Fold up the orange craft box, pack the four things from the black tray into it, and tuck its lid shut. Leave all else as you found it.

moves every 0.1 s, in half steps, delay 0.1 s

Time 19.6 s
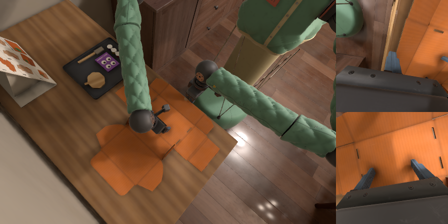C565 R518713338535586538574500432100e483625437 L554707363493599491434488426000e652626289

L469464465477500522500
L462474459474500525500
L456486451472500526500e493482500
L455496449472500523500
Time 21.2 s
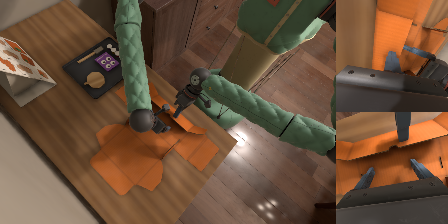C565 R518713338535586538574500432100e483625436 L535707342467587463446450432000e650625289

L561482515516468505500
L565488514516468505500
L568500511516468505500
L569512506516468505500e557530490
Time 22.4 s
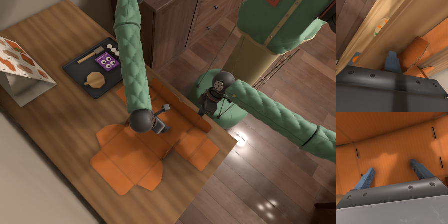C565 R518713338535586538574500432100e482625437 L562710344475593472487468406000e674635285

L519500486506488501500
L536504468511476502500
L545504457516468501500e564508495
L541504452517466500500e559502496
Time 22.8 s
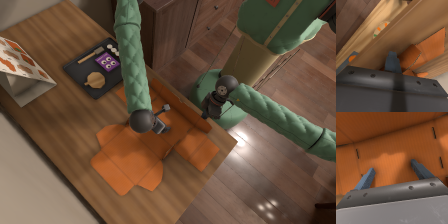C565 R518713338535586538574500432100e482625437 L568711339479594475501475403000e683637284

L519502446517466500500
L494502442516466501500
L468498444516464498500
L455498453515462496500
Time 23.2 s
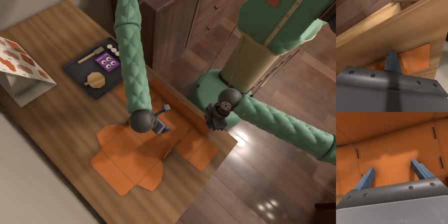C565 R518713338535586538574500432100e482625437 L568712327484597482525486404000e689637284

L440496470514462495500
L435498486514462495500
L435496506514464495500e424514512
L437494519512464493500
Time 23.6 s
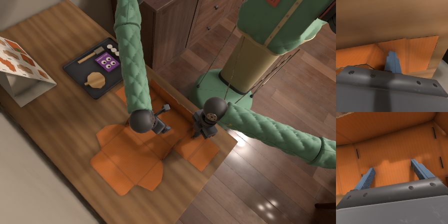C565 R518713338535586538574500432100e482625437 L555712323492599489550494414000e677640286

L445494536512464493500
L457496549514466495500
L469496558512468496500
L481496559509472496500
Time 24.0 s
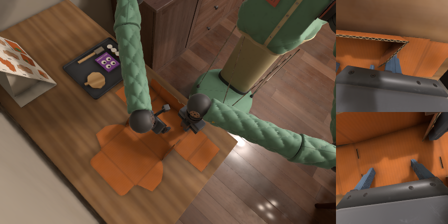C565 R518713338535586538574500432100e482624437 L546711332499600497570499428000e664644289

L496498555506484498500e468512511
L505498546503494498500e482508506
L506498525
L506498511500500500500
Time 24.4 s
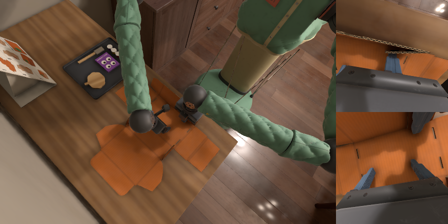C565 R518713338535586538574500432100e482625437 L545711341501600500575500434000e660646290

L502496503
hold
hold
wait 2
L502494499498500501510
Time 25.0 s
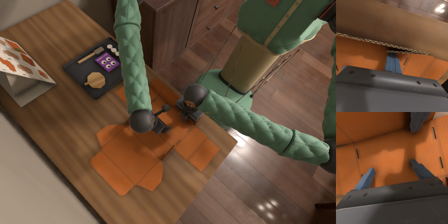C565 R518713338535586538574500432100e482625437 L546711341500600500575500434000e660646290

L501476494493500508507
L500452490487500512510
L500432487479500518500
L505424486474500522532
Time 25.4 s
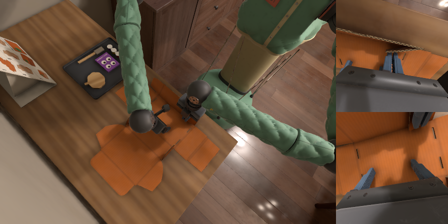C565 R518713338535586538574500432100e482625437 L546703339492599491575500434005e663641289

L522424486474500525500e534460485
L539438486474500525531
L543480481474500522500
L535528474476500521507
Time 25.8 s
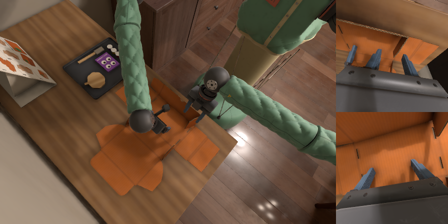C565 R518713338535586538574500432100e482625437 L552692336476593473575500434058e672635285

L516566468482500516500
L498580467490500510500e518540507
L480576463495500504500e498530507
L469558461
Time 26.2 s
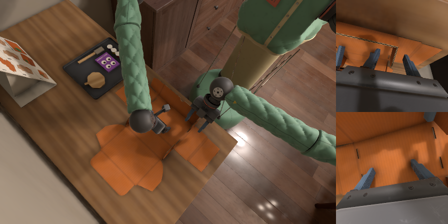C565 R518713338535586538574500432100e482625437 L552706328469588465575500434064e677642286

L465534459
L463512460
L468502467498500501500
L475504474
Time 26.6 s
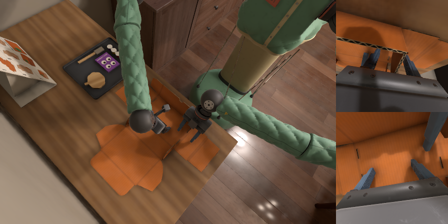C565 R518713338535586538574500432100e482625437 L545711320468588465575500434064e675644287

L485506484
L493510490
L498516497e488506504
L500522500
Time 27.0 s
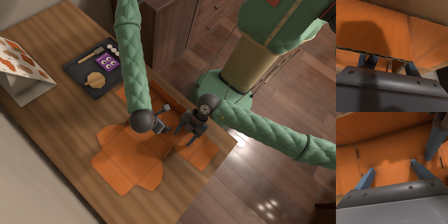C565 R518713338535586538574500432100e482625437 L542713317468588464575500434063e674644287

L501524502
hold
hold
R504494505
R500472507498500501481
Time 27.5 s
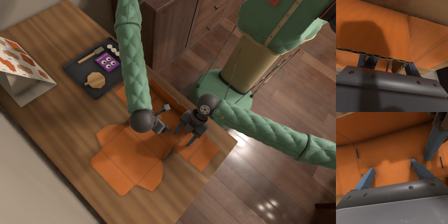C565 R518712338535586538574500432100e483625437 L542713317468588465575500434063e673644287

R493454520492500509500
R484446539482498516464e473452550
R479450553477498522500
R475452556474498525477
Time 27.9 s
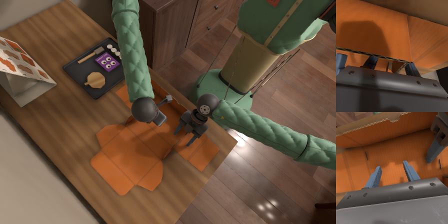C565 R515703345525592529574500433059e477615448 L542713317468588465575500434063e673643287

R476456558472500523500
R476456558474500522480
R482460563475498524500
R490464570474498525492e480470594
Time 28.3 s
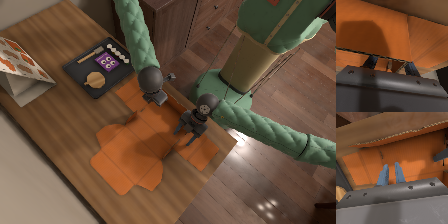C565 R511695357509599510575500433018e471607468 L542713317468588465575500434063e674643287

R505470584472500523500e483474605
R515476594474500522491e487484610
R522482600475500524500e491496609
R524492592477500522500e494502599
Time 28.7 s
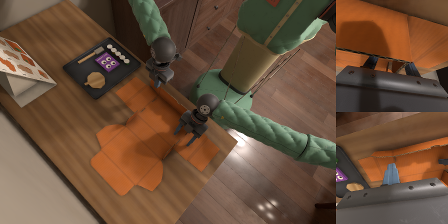C565 R513690375492599491575500434000e468603492 L542713317469588464575500434063e674644287

R518524571482500516500
R508554544492500509500
R500578520497500502500
R494580505e499536488
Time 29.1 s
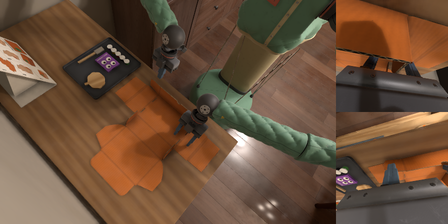C565 R515699386484597482575500434000e468608502 L542713317469588464575500434063e674644287

R481574494500500500500
R468554484
R459530468502500499500
R455510453503500498500
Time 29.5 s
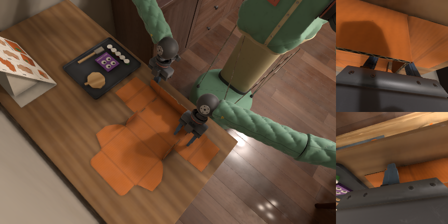C565 R508712383484597483575500434000e468613499 L542713317469588464575500434063e674643287

R465498439508500494500e501494437
R483496430511500492500
R507492422512500489500
R531494425513500488500
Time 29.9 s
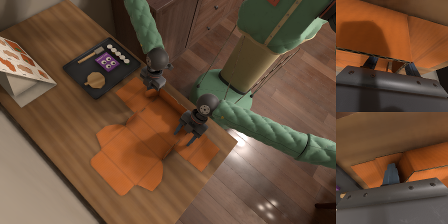C565 R504711370490599490575500434000e468612486 L542713317469588465575500434063e673643287

R551494437513500488500e513502400
R561494457513500490500
R560494477510500493500
R560496493508500494500
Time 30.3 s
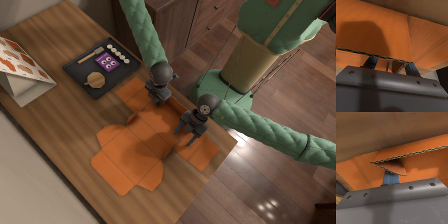C565 R515711360498600498575501434000e470612470 L542713317469588464575500434063e673644287

R549498506504500495500
R540498513
R523498510
hold
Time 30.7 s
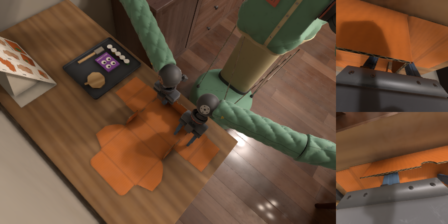C565 R523711361500600500575500434000e471613468 L542713317468588465575500433063e674644287

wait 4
R503496500500498500500
R497478502500488500500
R487456502501476502500e499478506
R478442504501466502500e497466512
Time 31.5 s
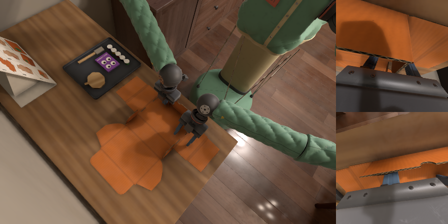C565 R522708361500600500578500438000e470611469 L542713318468588465574500433063e674644287

R472444506500462500500e498468514
R463450510500462500500e497478522
R454458512500462500500
R448464511500462500500
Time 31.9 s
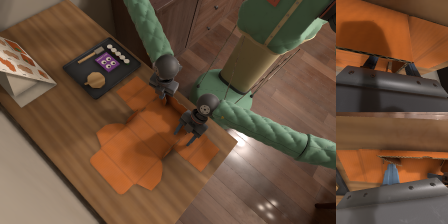C565 R515698362500600500592500461000e470605475 L542713318468588465574500433063e673644287

R444470509500462500500
R446476501500464500500
R447482489500464500500
R449486475500462500500e502498483
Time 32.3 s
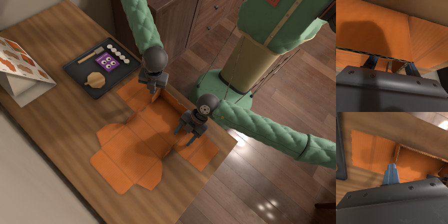C565 R504692363500600500599500487000e469604480 L542713318468588465574500433063e674644287

R452492466501462502500e505498469
R450494460501462502500e505502464
R451498457500464500500e506512461
R451498454498462501500e506512461
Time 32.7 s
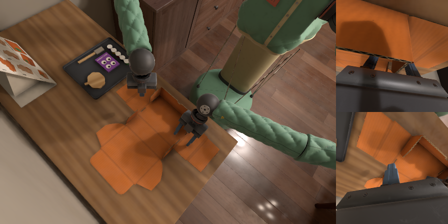C565 R493691356500600500599500514000e470603475 L542713318468588465574500433063e673643287

R455498456498462501500e508508457
R459500455498464501500
R465502449500464500500
R469504445501462502500
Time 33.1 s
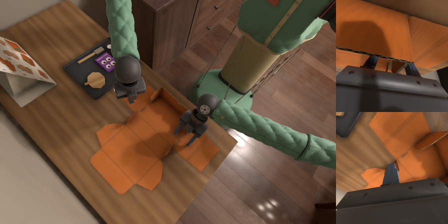C565 R484691347500600500592500540000e471604467 L542713318468588465574500433063e674643287

R471506442500462503500
R476510441498462501500
R480514443498464501500e520522433
R487528450498468501500e521522437
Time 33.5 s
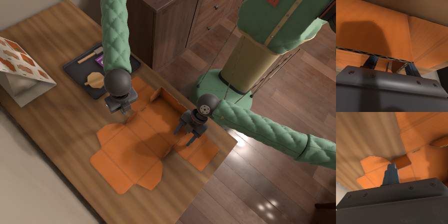C565 R478693334500600500577500563000e474608456 L542713318468588465574500433063e674643287

R495540459498474501500
R503550480500484500500
R508548494
R508532501
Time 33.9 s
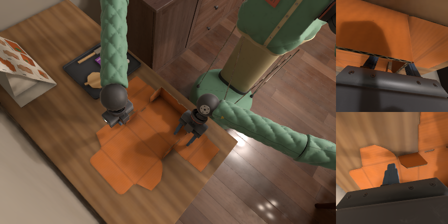C565 R477702328500600500566500575000e476613450 L542713318468588465574500433063e673644287

R504510502
hold
hold
hold
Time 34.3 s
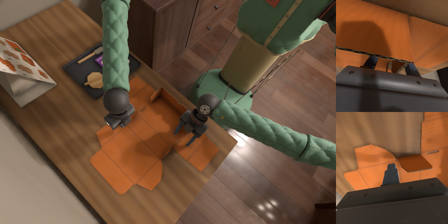C565 R477705328500600500566500575000e476614450 L542713318468588465574500433063e674644287

hold
hold
R500498503
hold
R501498502
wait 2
R507498512500502500500
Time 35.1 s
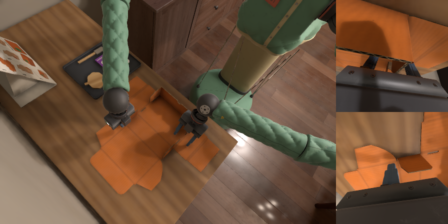C565 R477705328500600500566500575000e476614450 L542713318468588465574500433063e674644287

R511498522500504500500
R511498522
R511496514
R510490510
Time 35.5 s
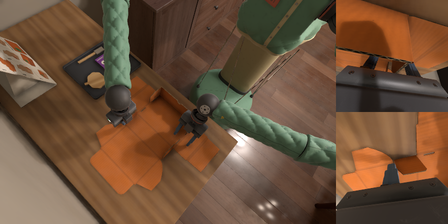C565 R479705331500600500568500574000e475614453 L542713318468588465574500433063e674644287

R511486512501500502500e501492494
R514480515496500505500
R518476517492500509500
R521472522485500514500
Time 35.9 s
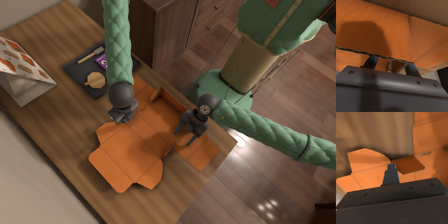C565 R481702333497600497568504573000e474610457 L542713318468588465574500433063e674644287

R524472525482500516500
R527472530477500520500
R532476533476500521500
R537480537474498522500
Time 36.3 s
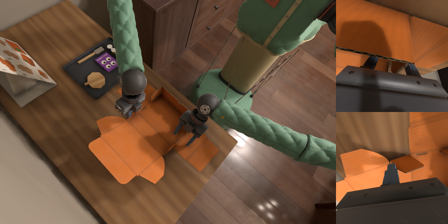C565 R485697338483597483566524571000e471606468 L542713318468588465574500433064e674644287

R539488539475498524500e491496542
R539498539477500522500e491504539
R539504539477500520500e494512532
R534512532482500513500
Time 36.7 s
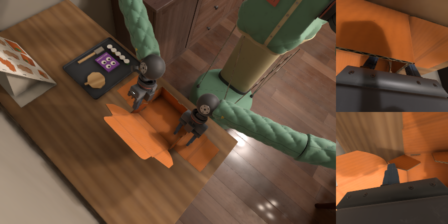C565 R492694345467588465560547565000e469605478 L542713318468588465574500433064e674643287

R526516525490500507500 L503522498500496500476
R519516518 L502516499500498500500
R511514512 L500508500500500500500
hold
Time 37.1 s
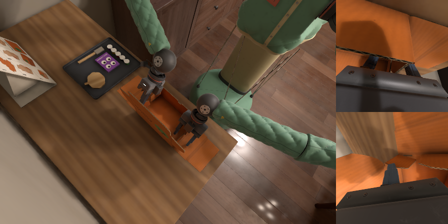C565 R496695350463583459557555561000e469607481 L542713318468588465574500433043e673643287

L498508501498500501500
R501508502
hold
hold
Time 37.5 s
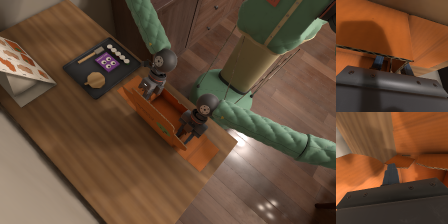C565 R497695350463584460557555561000e469607481 L542713318468588465574500432039e673643287

R500508500501500502500
hold
hold
hold
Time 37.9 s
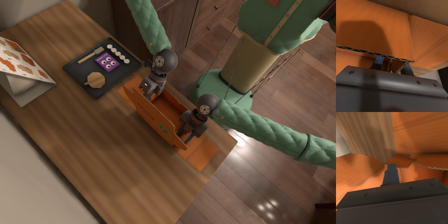C565 R497695350462583460556555562000e469607481 L542713318468588465574500432039e673643287

R501508502
L501508502498500501461
R501508502
hold
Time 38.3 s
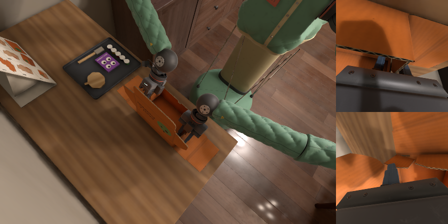C565 R497695351463584460556555562000e469607481 L541712318468588465574500432010e673643287

hold
R500506503499502498500 L503510500
R500496510495512494500 L502516503
R501482522490522490500 L502522503498502501500
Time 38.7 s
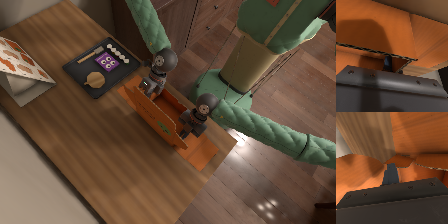C565 R497695351463583459559555559000e468608482 L541712318468588465573500432002e673644287

R500474527488528487500 L502524503
R497472530486530485500 L502524503498502501500
R490484530485532484500e498512531
R483492530485532484500
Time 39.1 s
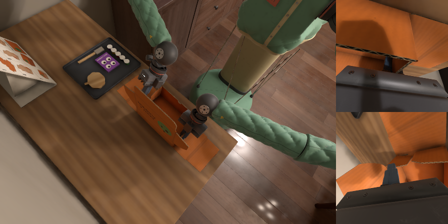C565 R496691357463583459575553539000e468610490 L541713318468588465573500432002e673644287

R477498532486532485500
R475504534485530486500
R473504535485532486500
R475504534486530485500
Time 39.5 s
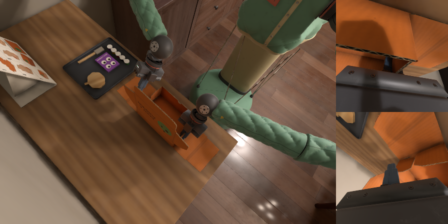C565 R491692364462583459587547516000e468614500 L541713318468588465573500432002e673643287

R475504534486530485500
R477504532485530486500
R477506532485530486500e504514532
R474504532486532485500
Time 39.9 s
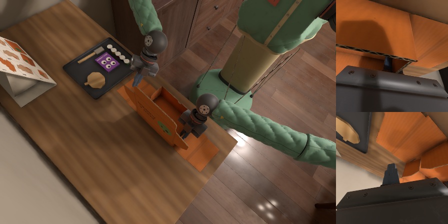C565 R485693371462583458592538491000e468617510 L541713318468588465573500432002e673644287

R475504531486530485500
R475506531485530486500
R477512530485532486500
R476514528486532485500
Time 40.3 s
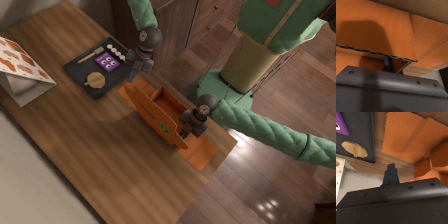C565 R480695377461582458591526467000e469620519 L541713318468588465573500432002e673644287

R478518527486530485500
R476520525485530486500
R478520524485530486500e506516518
R477522522486530485500e505512516
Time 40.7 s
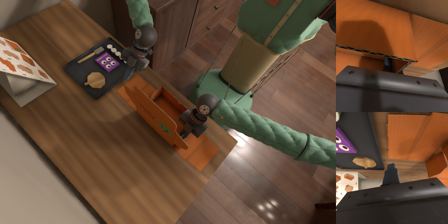C565 R475699382461582458583512446000e471623525 L541713318468588465573500431002e673644287

R478524521486530485500e505516514
R480524520488528487500e504516509
R488514511492518493500
hold
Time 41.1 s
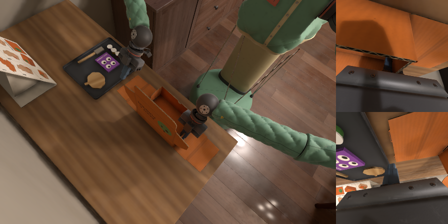C565 R470704386461582459573500431000e472625529 L541713318467588465573500431002e673644287

hold
hold
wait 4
R504510499
R506524498
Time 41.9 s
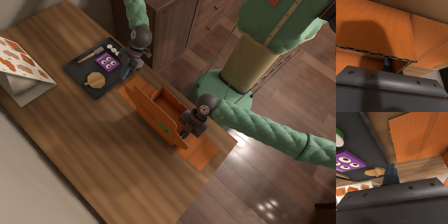C565 R470705386460582459572500431000e472626529 L541713318467588465573500431002e673644287

R506534498
R506534498
R506528498
R505518496
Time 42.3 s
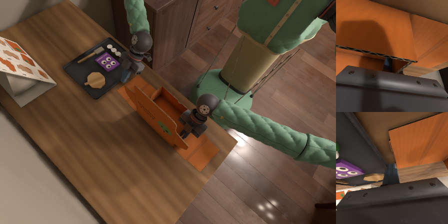C565 R471712386460582459572500431000e472629527 L541713318467588465573500431002e673644287

R508508494
R511500492
R510490493
R508482494
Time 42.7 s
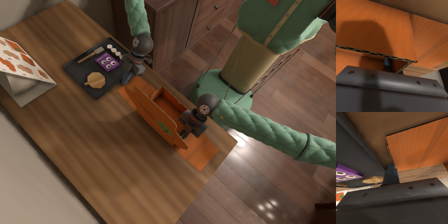C565 R472713385460582459572501431000e472630526 L541713318467588465573500431002e673644287

R510472493
R511466492e497490492
R515460486e496488491
R520458483e495488486
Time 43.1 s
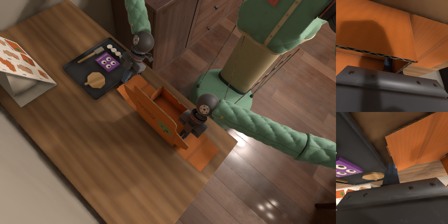C565 R473707384460582460572501431000e471628525 L541713318467588465573500432002e673644287

R524460479497498500500e494490479
R528466474
R535472469
R538478464499498498510
